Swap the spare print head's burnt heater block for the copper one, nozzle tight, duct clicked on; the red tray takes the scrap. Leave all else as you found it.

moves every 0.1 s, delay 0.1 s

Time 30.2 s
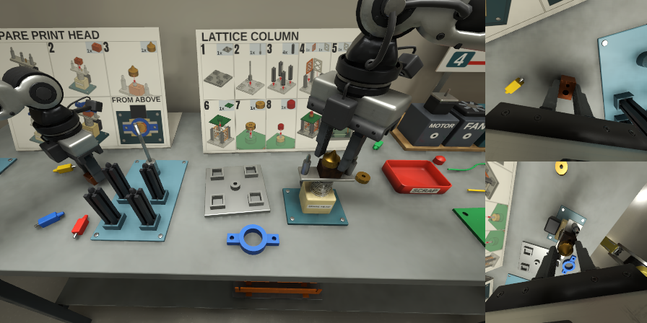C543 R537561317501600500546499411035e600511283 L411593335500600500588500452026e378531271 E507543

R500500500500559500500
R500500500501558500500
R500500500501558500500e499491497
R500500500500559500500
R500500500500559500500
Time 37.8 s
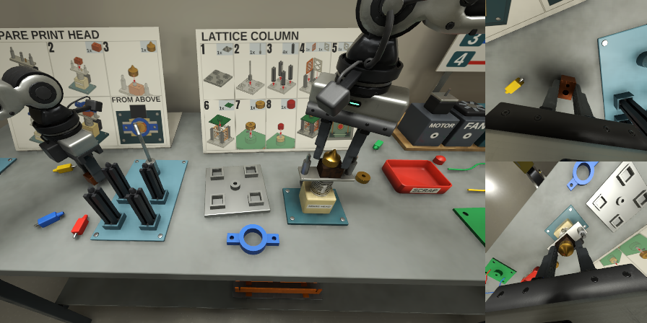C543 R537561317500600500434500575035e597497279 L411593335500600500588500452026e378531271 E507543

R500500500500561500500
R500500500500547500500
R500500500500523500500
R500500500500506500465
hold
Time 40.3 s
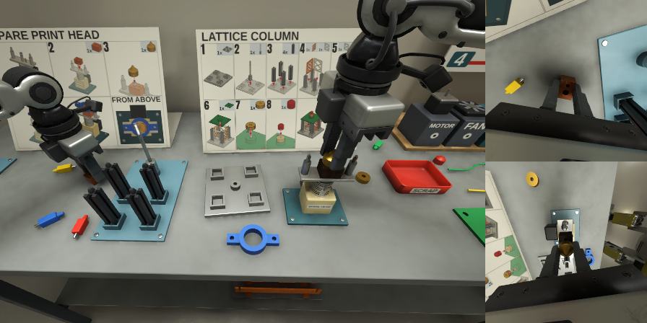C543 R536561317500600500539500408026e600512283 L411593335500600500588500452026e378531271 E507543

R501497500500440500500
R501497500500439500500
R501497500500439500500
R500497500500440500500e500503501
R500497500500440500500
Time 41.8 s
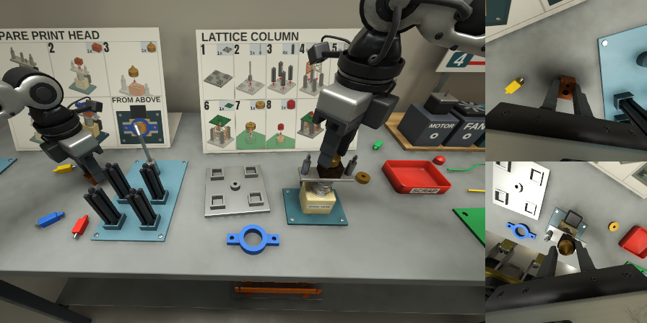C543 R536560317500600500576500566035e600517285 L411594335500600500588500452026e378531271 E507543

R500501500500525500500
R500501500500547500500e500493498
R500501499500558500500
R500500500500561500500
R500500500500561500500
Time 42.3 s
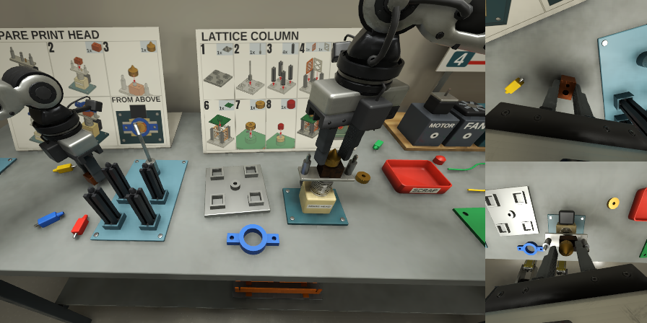C543 R536561317500600500600500503035e600514284 L411593335500600500588500452026e378531271 E507543

R500500500500561500500e501491497
R500500500500560500500
R500500500500560500500
R500500500500561500500
R500500500500561500500e499490497
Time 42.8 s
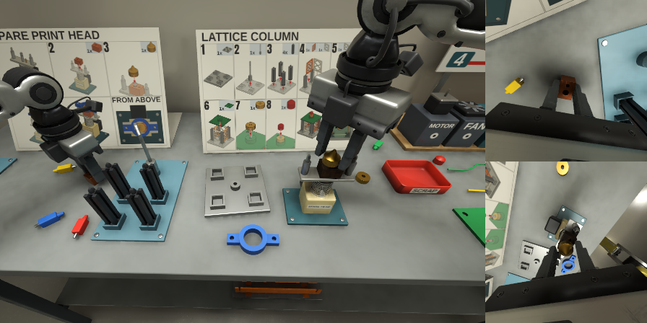C543 R536561317500600500547500412035e600511283 L411593335500600500588500452026e378531271 E507543

R500500500500561500500
R500500500500560500500
R500500500500560500500
R500500500501561500500e499489496
R500501500501561500500
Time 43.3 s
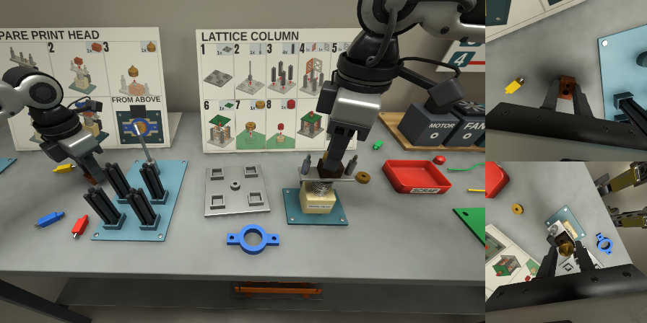C543 R536561317500600500441500419035e599506281 L411593335500600500588500452026e378531271 E507543

R500500500500560500500
R500500500500560500500
R500500500500561500500e497488496
R500500500500561500500
R500500500500561500500
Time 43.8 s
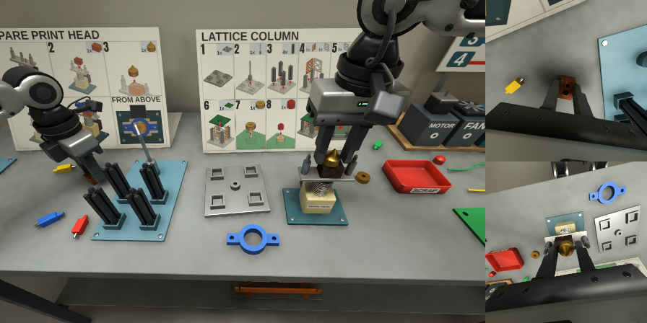C543 R537561317500600500402500518035e598500280 L411593335500600500588500452026e378531271 E507543

R500500500500560500500
R500500500500560500500e495487496
R500500500500561500500
R500500500500557500500
R500500500500536500500
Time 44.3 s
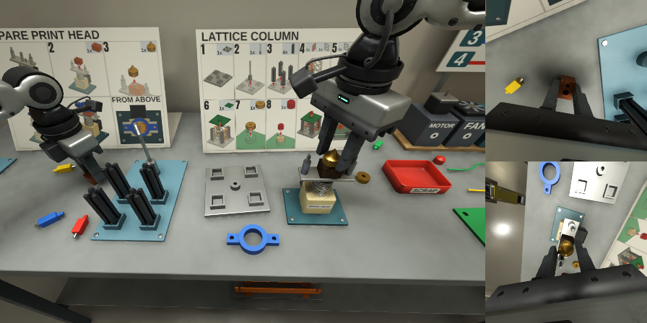C543 R537561317500600500473500596035e596494278 L411593335500600500588500452026e378531271 E507543

R500500500500513500465
hold
hold
hold
R500500500500496500500
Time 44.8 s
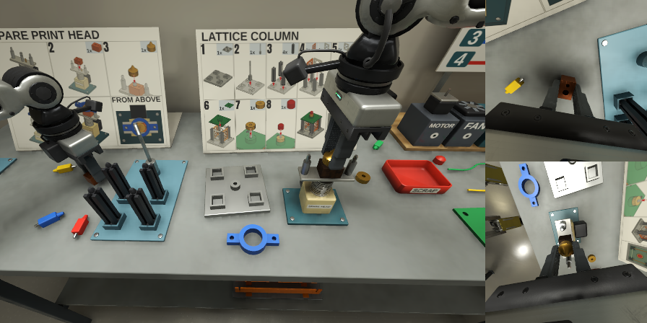C543 R537561317500600500494500600026e596494277 L411593335500600500588500452026e378531271 E507543

R500500500500475500500
R500499500500453500500
R500499500500442500500e504510503
R500499500500440500500
R500498500500439500500
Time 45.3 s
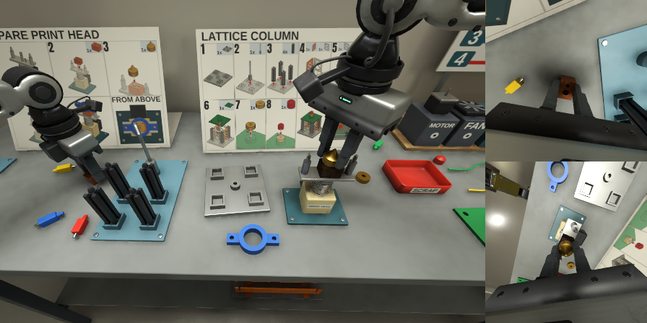C543 R537561317500600500424500565026e597498279 L411593335500600500588500452026e378531271 E507543

R500498500500439500500
R500498499500439500500e503508503
R500497499500440500500
R500497499500440500500
R500497499500439500500
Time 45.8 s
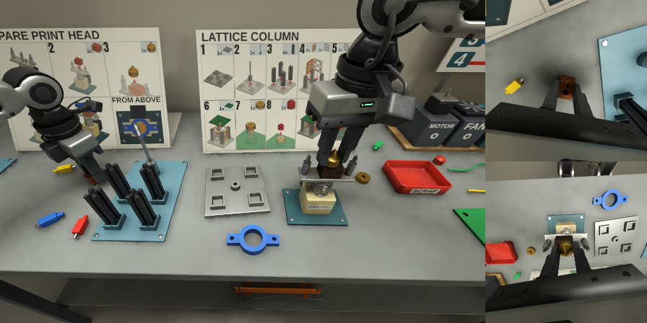C543 R536561317500600500408500461026e599504281 L411594335500600500588500452026e378531271 E507543

R500497499500439500500e501507502
R500497500500439500500
R501497500500439500500
R501497500500439500500
R501497500500440500500e500505502
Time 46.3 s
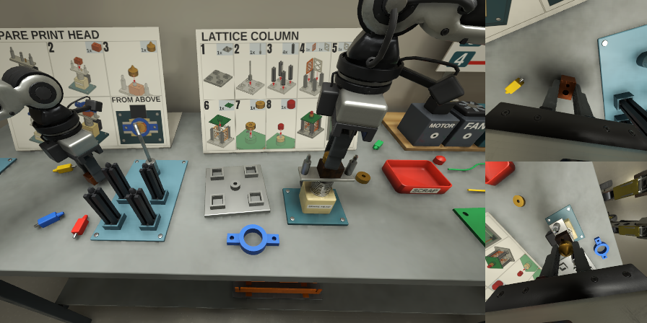C543 R536561317500600500496500400026e600509282 L411593335500600500588500452026e378531271 E507543

R501497500500440500500
R501497500500439500500
R501497500500439500500
R501497500500440500500e499505502
R501497500500440500500
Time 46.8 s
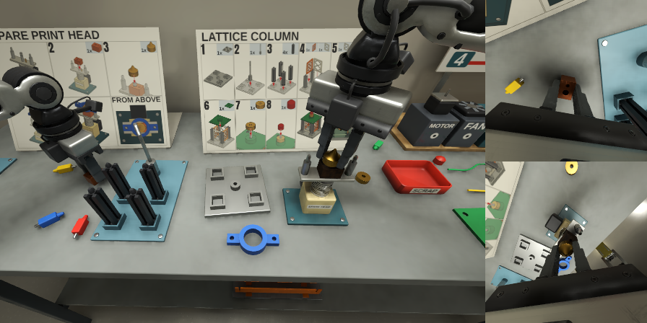C543 R536561317500600500588500452026e600513283 L411593335500600500588500452026e378531271 E507543

R501497500500439500500
R500497500500439500500e500503501
R500497500500439500500
R500497500500443500500
R500497500500464500500
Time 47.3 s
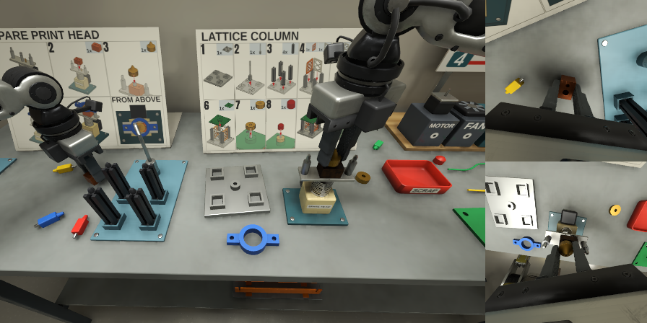C543 R536561317500600500583500556026e600517284 L411593335500600500588500452026e378531271 E507543

R500497500500487500500
hold
hold
R500498500500500500510
R500498500500500500509
hold
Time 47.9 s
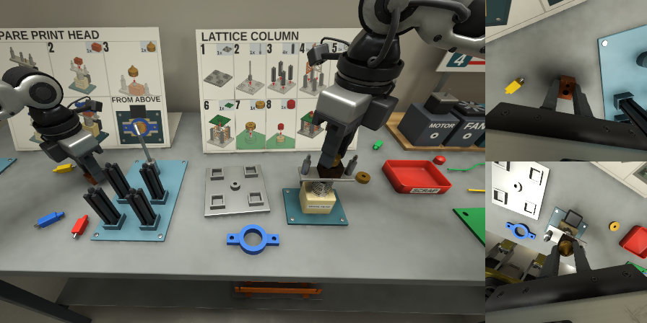C543 R536560317500600500576500565036e600517285 L411593335500600500588500452026e378531271 E507543

hold
R500501500500513500500
R500500500500536500500
R500500500500552500500
R500500500500557500500e501491497
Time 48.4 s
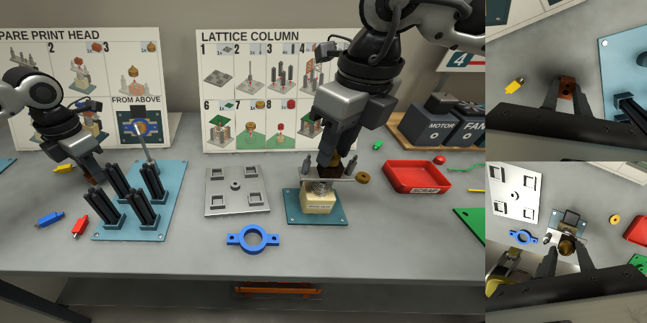C543 R536560317500600500596500526035e600516284 L411593335500600500588500452026e378531271 E507543

R500501500500558500500
R500500500500559500500
R500501500500559500500
R500500500500559500500e501492497
R500500500500558500500
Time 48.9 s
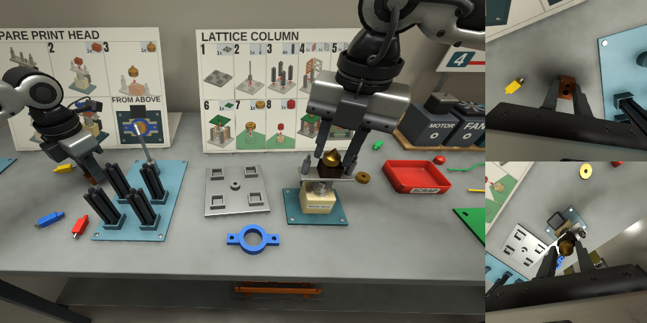C543 R536561317500600500569500427035e600512283 L411593335500600500588500452026e378531271 E507543

R500500500500558500500
R500500500500559500500
R500500500500559500500e500490496
R500500500500558500500
R500500500500558500500
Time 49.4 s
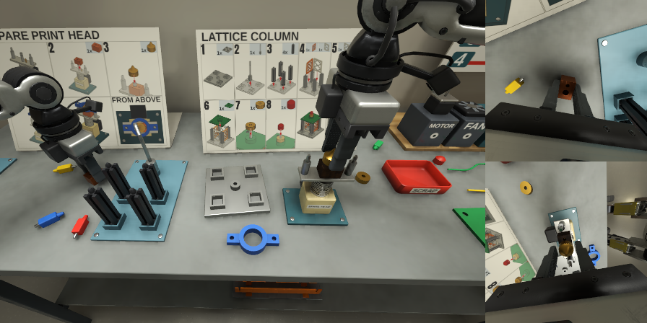C543 R537560317500600500479500402035e599507282 L411593335500600500588500452026e378531271 E507543

R500500500501558500500
R500500500500559500500e498490497
R500500500500559500500
R500500500500558500500
R500500499500558500500
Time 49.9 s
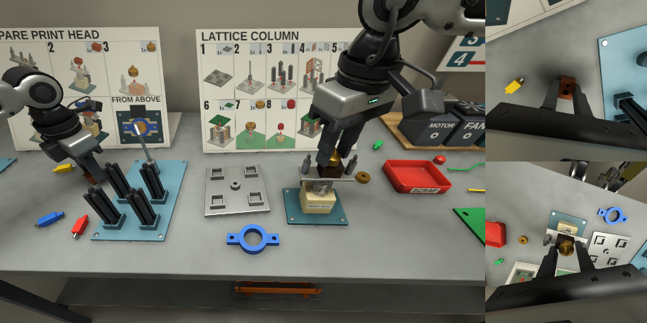C543 R537561317500600500404500472035e599503280 L411593335500600500588500452026e378531271 E507543

R500500499500559500500e497488496
R500501500500559500500
R500500501500558500500
R500500500500545500500
R500500500500523499500
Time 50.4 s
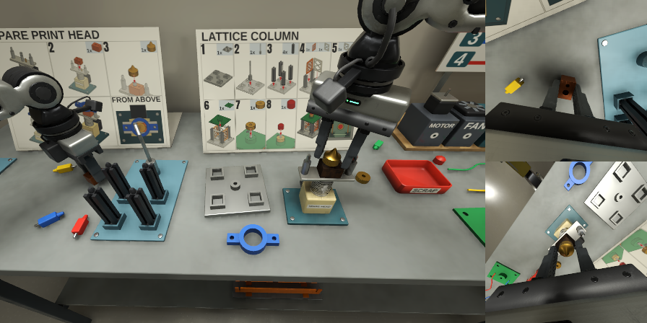C543 R537561317500600500433500574035e598498279 L411593335500600500588500452026e378531271 E507543

R500500500500506500465
R500500500
hold
hold
R500500500500487500500
